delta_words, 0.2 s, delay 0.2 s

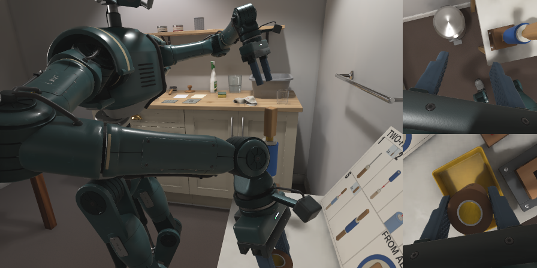R 116 360 311, 27 94 -18, -57 1 -82, 48. L 202 112 829, 30 94 -15, -63 8 -78, 56. Base. Camera 1291, -1 34 94, 100 4 0

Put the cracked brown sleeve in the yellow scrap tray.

R down 6 away 2 tipaway 0 close 4 L right 0 B500500500
